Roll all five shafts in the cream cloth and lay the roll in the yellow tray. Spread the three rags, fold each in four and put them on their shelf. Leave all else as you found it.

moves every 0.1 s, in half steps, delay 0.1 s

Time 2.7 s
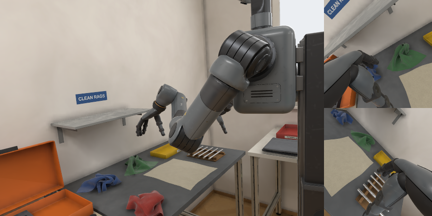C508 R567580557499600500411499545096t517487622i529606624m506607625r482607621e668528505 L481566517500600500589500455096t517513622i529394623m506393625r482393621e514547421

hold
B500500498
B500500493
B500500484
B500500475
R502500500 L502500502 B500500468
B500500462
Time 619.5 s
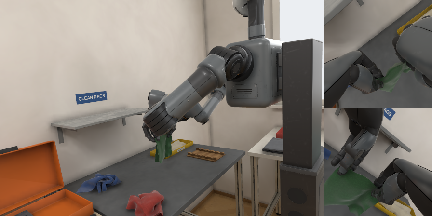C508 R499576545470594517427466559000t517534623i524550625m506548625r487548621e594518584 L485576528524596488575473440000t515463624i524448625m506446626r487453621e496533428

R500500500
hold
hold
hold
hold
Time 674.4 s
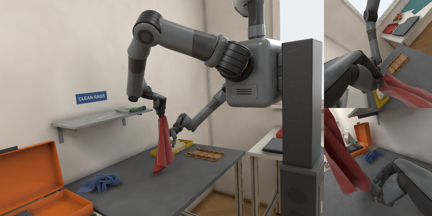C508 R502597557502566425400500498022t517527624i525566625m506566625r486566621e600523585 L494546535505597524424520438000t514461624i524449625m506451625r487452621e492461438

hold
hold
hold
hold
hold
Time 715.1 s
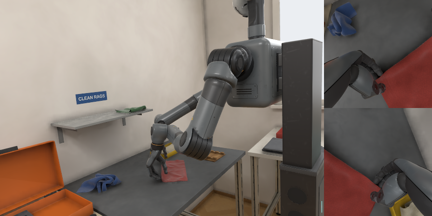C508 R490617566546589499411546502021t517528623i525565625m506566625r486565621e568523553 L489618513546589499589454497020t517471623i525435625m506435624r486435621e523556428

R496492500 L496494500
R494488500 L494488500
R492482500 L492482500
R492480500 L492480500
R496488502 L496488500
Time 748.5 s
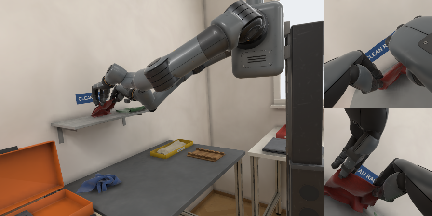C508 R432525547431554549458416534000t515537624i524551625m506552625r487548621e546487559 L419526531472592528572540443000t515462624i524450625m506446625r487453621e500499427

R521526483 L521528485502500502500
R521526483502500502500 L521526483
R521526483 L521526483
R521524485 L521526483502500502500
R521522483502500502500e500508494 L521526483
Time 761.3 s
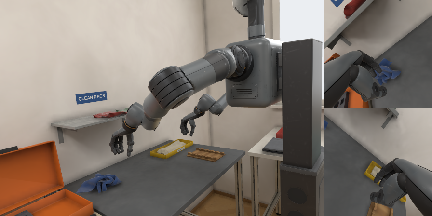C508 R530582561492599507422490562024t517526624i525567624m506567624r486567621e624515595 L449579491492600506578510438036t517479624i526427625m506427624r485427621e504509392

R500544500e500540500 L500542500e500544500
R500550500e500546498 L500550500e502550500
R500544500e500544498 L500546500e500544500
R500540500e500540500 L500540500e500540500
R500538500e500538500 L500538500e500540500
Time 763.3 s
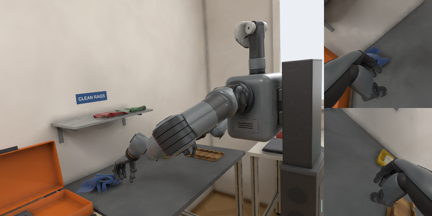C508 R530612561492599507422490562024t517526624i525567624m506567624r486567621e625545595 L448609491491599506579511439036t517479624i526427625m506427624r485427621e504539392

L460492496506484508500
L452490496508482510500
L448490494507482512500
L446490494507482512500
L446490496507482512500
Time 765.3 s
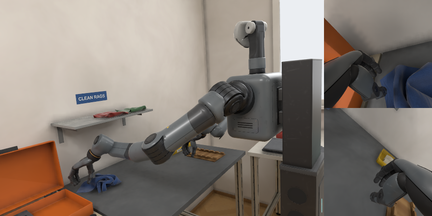C508 R530612561492599507422490562024t517526624i525567624m506567624r486567621e625545595 L393615501494600500600506498036t517480624i526428625m506427624r485427621e490560441

L494506504
hold
L500500498
hold
hold
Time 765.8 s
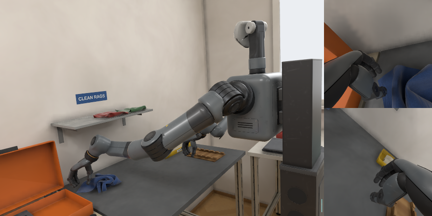C508 R530612561492599507422490562024t517526624i525567624m506567624r486567621e625545595 L393616502495600500600505498036t517480624i526428625m506427624r485427621e490560443

hold
hold
L498500498
hold
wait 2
L498510500500500496500
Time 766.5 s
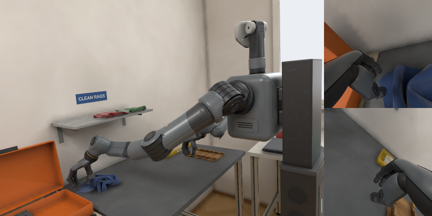C508 R530612561492599507422490562024t517526624i525567624m506567624r486567621e625545595 L393616501495600500600505498036t517480624i526428625m506427624r485427621e490560443

L496522500498500494500
L496526500498500494500
L496524502500500494500
L496512500
hold
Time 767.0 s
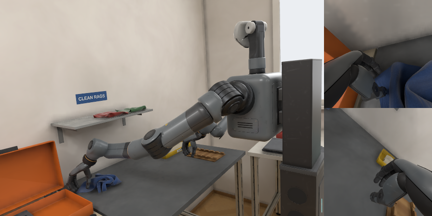C508 R530613561492599507422490562024t517526624i525567624m506567624r486567621e625545595 L392621502500600500600500498036t517480624i526428625m506427624r485427621e490559449

hold
hold
L500502500
L500508500
L500514500
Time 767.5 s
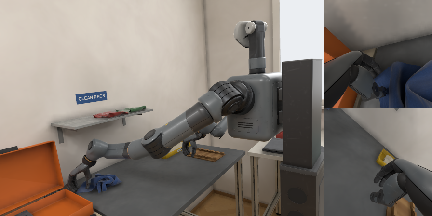C508 R530612561492599507422490562024t517526624i525567624m506567624r486567621e625545595 L392622501500600500600500498036t517480624i526428625m506427624r485427621e490560449

L500512500
L502514500t500499500
hold
L500512500t501500500
hold
hold
Li500499500
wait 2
L500512498498500498500t502499501
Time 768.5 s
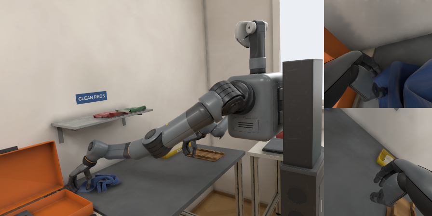C508 R530612561492599507422490562024t517526624i525567624m506567624r486567621e625545595 L392622502500600500600500498035t516479623i526428625m506427624r485427621e490560450

hold
L500512498500500498500
L500512498500500498500
Lt501494500i500504500m500505500r500505500
hold
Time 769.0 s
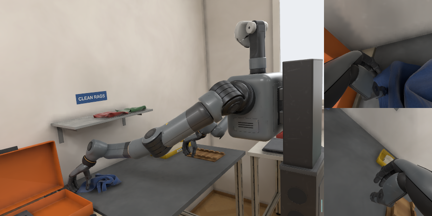C508 R530612561492599507422490562024t517526624i525567624m506567624r486567621e625545595 L392622502501600500600499498034t517478624i526428625m506428624r485428621e490559451

Lt500493499i500504500m500505500r500505500
Lt500494499i500505500m500505500r500505500
Lm500505500r500505500
Lt500497500i500505500m500505500r500505500
R498500500 Lt500497500i500505500m500505500r500505500
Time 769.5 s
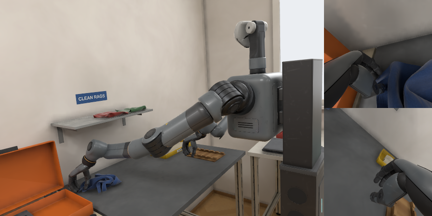C508 R530612561492599507422490562024t517526624i525567624m506567624r486567621e625545595 L391622502500600500600500498019t517470623i525433625m506437625r486437621e490559450

Lt500497500i499506500m500505500r500505500
Lt500496500i499506500m500505500r500505500
Lt500496500i499507499m500505500r500505500
Lt500496500i499507499m500505500r500505500
Lt500496500i499507499m500505500r500505500
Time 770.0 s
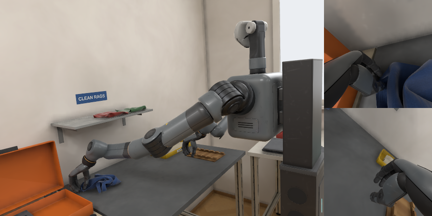C508 R530612561492599507422490562024t517526624i525567624m506567624r486567621e624545595 L391622502500600500600500498007t517466623i525440625m506444625r487444621e490559450

Lt500496500m500505500r500506500
Lt500496500i500504500m500506500r501506500
Lt500495500i500504500m500506499
Lt500494500i500505500m500505499
Lt500497500i500505500
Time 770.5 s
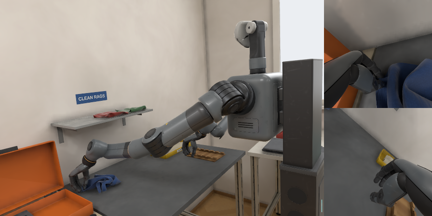C508 R530612561492599507422490562024t517526624i525567624m506567624r486567621e624545595 L392622502501600500600499498000t517463624i524446625m506449626r487452621e490559450

Lt500499499i499506499
Lt500491497i500505498
Lt502479492i499510495m500507496
Lt504468487i499516493m500509495
L502512498t504465484i498519491m500511494
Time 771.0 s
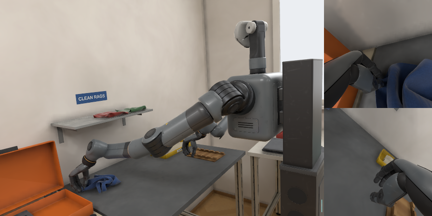C508 R530612561492599507422490562024t517526624i525567624m506567624r486567621e624545595 L392622502501600500600499498000t517462624i524447625m506450625r487452621e490559451

hold
hold
hold
hold
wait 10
L504500498500500504500
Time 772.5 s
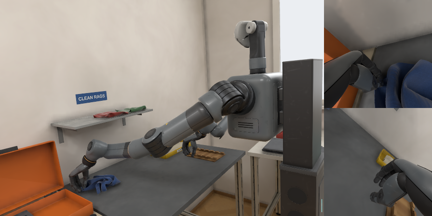C508 R530612561492599507422490562024t517526624i525567624m506567624r486567621e624545595 L392622502501600500600499498000t516460624i524448625m506450625r487452621e490559450

L508486498499502512500
L514466499501506518500
L522452499501508522500
L534450497501510524500
L544454496503514522500
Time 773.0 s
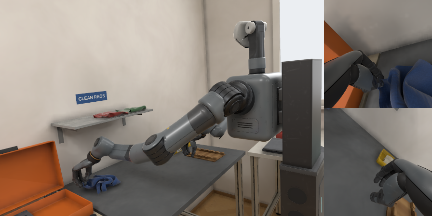C508 R530612561492599507422490562024t517526624i525567624m506567624r486567621e624545595 L396613501484599501598516493000t516460624i524448625m506450625r487452621e492562435

L550460496503516520500
L554462496503518518500
L560462497503518516500
L564462497503520512500e519484433
L568464499502522506500
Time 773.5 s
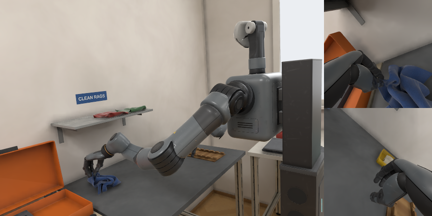C508 R530612561492600507422490562024t517526624i525567624m506567624r486567621e624545595 L411602501468595508592533477000t516460624i524448625m506450625r487452621e499562415

L568468501502522502500
L568470503500520500500
L568470503500520498500
L568470503500522498500
L568470503500522498500e510460460
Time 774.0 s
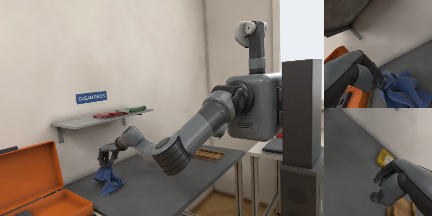C508 R530612561492599507422490562024t517526624i525567624m506567624r486567621e624545595 L432593502470594515584534458000t515460624i524448625m506450625r487452621e503554402

L568472507498522496500e505458466
L568476513498524496500e503460474
L565480517496524494500
L563480519496524494500
L563480519496526494500
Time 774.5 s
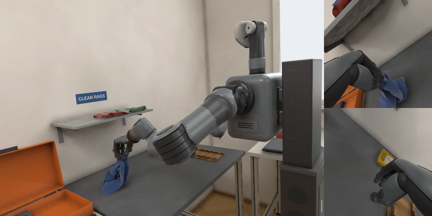C508 R530612561492599507422490562024t517526624i525567624m506567624r486567621e624545595 L448587505477596518575529441000t515460624i524448625m506450625r487452621e504544395

L561482519494524494500
L549486516494518494500
L536490512496514496500
L518494505
L506498500500502498500
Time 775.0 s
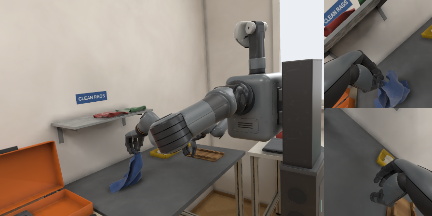C508 R530612561492599507422490562024t517526624i525567624m506567624r486567621e624545595 L460584509483597518566524429000t515460624i524448625m506450625r487452621e502537394

hold
hold
hold
hold
hold
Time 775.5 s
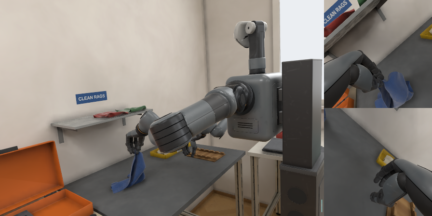C508 R530612561492599507422490562024t517526624i525567624m506567624r486567621e624545595 L460584509484597518566524429000t515460624i524448625m506450625r487452621e502537394

hold
hold
R500496500 L500496500
R500486500e500486500 L500486500e498482500
R500472500e500470500 L500474500e500468500
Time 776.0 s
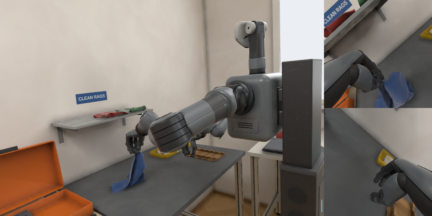C508 R530610561492599507422490562024t517526624i525567624m506567624r486567621e625544595 L460581509484597518566524429000t515460624i524448625m506450625r487452621e502535394

R502460500e500458500 L502460500e500458500
R502452500e500454502 L502450500e500452500
R500448500e500456502 L500448500e498450500
R500456500e500462500 L500458500e500458500
R500462500e500462500 L500462500e500464500
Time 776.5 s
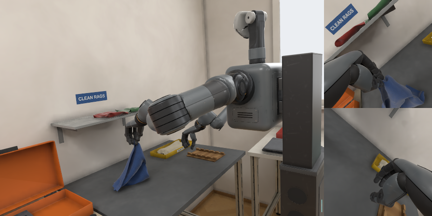C508 R530599561492599507422490562024t517526624i525567624m506567624r486567621e625532595 L460570509484597518566524429000t515460624i524448625m506450625r487452621e502523394

R500464500e500462500 L500462500e500462500
R500462500e500462500 L500460500e500462500
R500462500e500462500 L500462500e500462500
R500464500e500462500 L500464500e502464500
R500460500e500460500 L500460500e500460500
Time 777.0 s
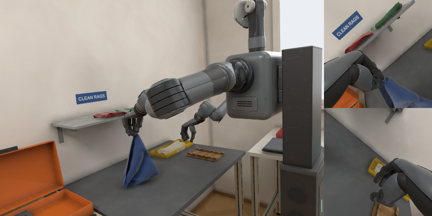C508 R530588561492599507422490562024t517526624i525567624m506567624r486567621e625522595 L460559509484597518566524429000t515460624i524448625m506450625r487452621e502512394

R500460498e500460500 L500460500e500460500
R500464500e500462498 L500466500e502464500
R500476500e498468498 L500476500e502472500
hold
hold
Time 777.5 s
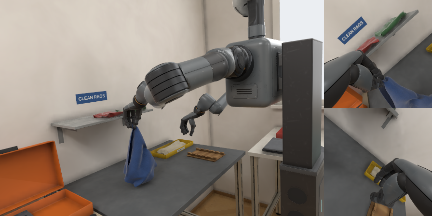C508 R530581561492599507422490562024t517526624i525567624m506567624r486567621e624513595 L460552509484597518566524429000t515460624i524448625m506450625r487452621e502504394

hold
hold
R502498500
hold
hold
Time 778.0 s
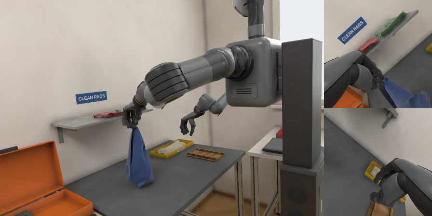C508 R530581561492599507422490562024t517526624i525567624m506567624r486567621e625513595 L460552509484597518566524429000t515460624i524448625m506450625r487452621e502504394

hold
hold
hold
hold
hold
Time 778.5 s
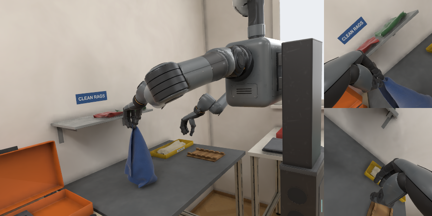C508 R530581561492599507422490562024t517526624i525567624m506567624r486567621e625513595 L460552509484597518566524429000t515460624i524448625m506450625r487452621e502504394

hold
hold
hold
hold
hold
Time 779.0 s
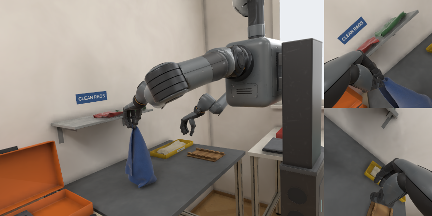C508 R530581561492599507422490562024t517526624i525567624m506567624r486567621e625513595 L460552509484597518566524429000t515460624i524448625m506450625r487452621e502504394

hold
hold
hold
hold
hold
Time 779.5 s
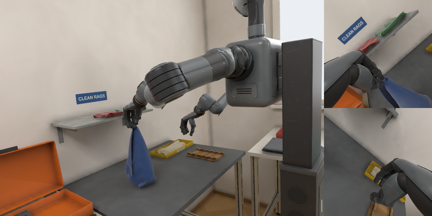C508 R530581561492599507422490562024t517526624i525567624m506567624r486567621e625513595 L460552509484597518566524429000t515460624i524448625m506450625r487452621e502504394

hold
hold
hold
hold
hold
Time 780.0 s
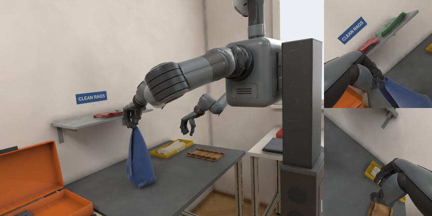C508 R530581561492599507422490562024t517526624i525567624m506567624r486567621e625513595 L460552509484597518566524429000t515460624i524448625m506450625r487452621e502504394

hold
hold
hold
hold
hold
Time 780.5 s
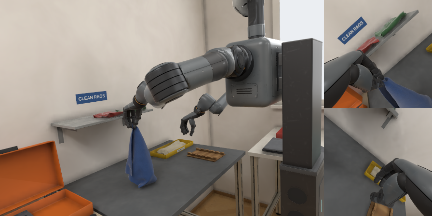C508 R530581561492599507422490562024t517526624i525567624m506567624r486567621e625513595 L460552509484597518566524429000t515460624i524448625m506450625r487452621e502504394

hold
hold
hold
hold
R498502502498498502500r500501500 L506492502500506500500
R494504502494496504500 L510486506498514500500
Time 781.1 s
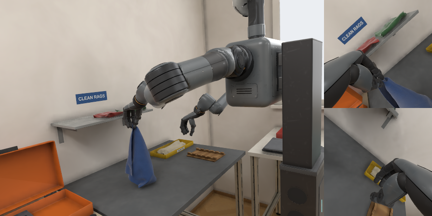C508 R530581561492599506422490562024t517526624i525567624m506567624r486567621e625513595 L460552509484597518566524429000t515460624i524448625m506450625r487452621e502503394

R492506504490494506500 L514480511498520498500
R490508504488492507500 L517476515498524498500
R488508503488490507500 L517472517496524498500
R488508503488490507500 L517472517496524498500
R488510505486490507500 L517474515496526498500
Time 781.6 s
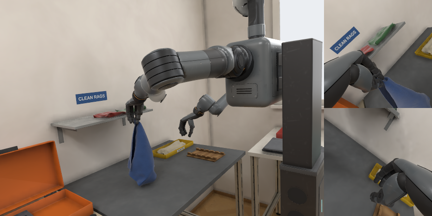C508 R526583561486599494418492556024t517527624i525567624m506567624r486568621e629513595 L465545513490598518549521415000t515460624i524448625m506450626r487452621e499492395

R488510505486490509500 L517474515496526498500
R488508505486490509500 L517472515496526498500
R486508503486490507500 L517474515496524498500
R486510503486490507500 L517476515496524498500
R486510503484490507500 L517480515496526500500
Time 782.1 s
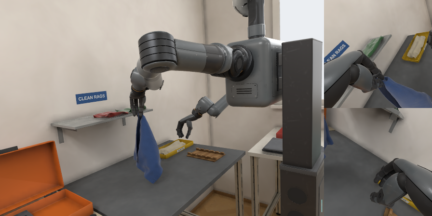C508 R522586562480596479413493549024t517526624i525567624m506567624r486568621e632513595 L470538517495599516527516405000t514460624i524449625m506449626r487452621e497484399

R486510505484490505500 L517486515498526500500
R486510505486490505500 L519492517498526500500
R486510503486490505500 L519500515498526500500
R486510501486490505500 L519506515498526502500
R486508501486490505500 L517508515498524502500
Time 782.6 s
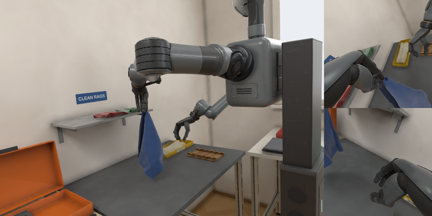C508 R519588562479591465409495542024t517526624i525567624m506567624r486568621e631513595 L475537521498599515505515401000t514460624i524449625m506449626r487452621e494489403

R484510501486490505500 L519508515498524500500
R484510501486490505500 L519508515500526502500
R484510501486490503500 L517508515500526502500
R482510501486490503500 L519510515498524502500
R482510499486488503500 L517508515498524502500
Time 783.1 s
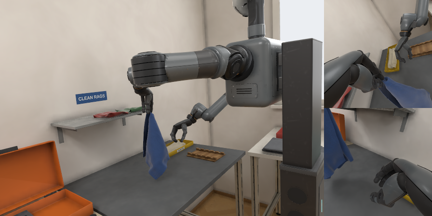C508 R514591562479585451406496534024t517526624i525567624m506567624r486568621e625512595 L480539525500599513481513403000t514460624i524449624m506449626r487452621e490497408

R482510499486488503500 L517508513500526502500
R482510499486490503500 L519508513500526500500
R484512499486490501500 L519508515500524502500
R482510499486488501500 L519508515500524502500
R482508501486488501500 L519508515498526502500
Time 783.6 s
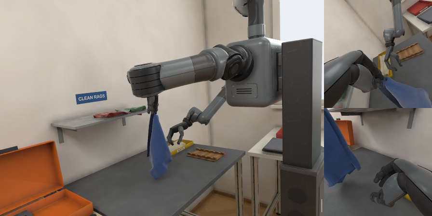C508 R510594561483576438403498523024t517526624i525567624m506567624r486568621e613508595 L485542529501599512459512410000t514460624i524449624m506449626r487452621e487503416

R482510501486490501500 L517510515498526502500
R482512499486490501500 L517508515500524502500
R486510497488490501500 L519508513500522502500
R490504500492494500500 L516506511500520502500
R492502500494496500500 L512504507500514500500
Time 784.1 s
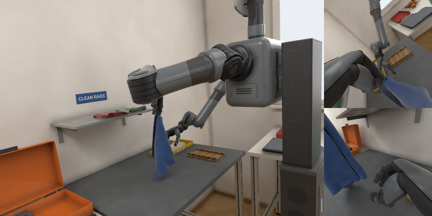C508 R505596561489568427401499514024t517526624i525567624m506567624r486568621e602508592 L490544533502599511439510421000t514460624i524449624m506449626r487452621e485508424

L506500504500506500500
L502500502500502500500
hold
hold
hold
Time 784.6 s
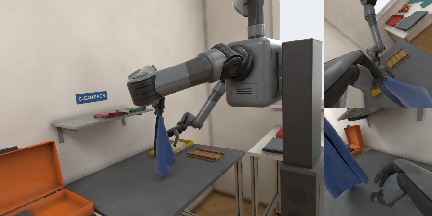C508 R505596561490566426401500513024t517526624i525567624m506567624r486568621e600509591 L491545534503599511435510425000t514460624i524450624m506449626r487452621e485509425

hold
hold
hold
hold
hold
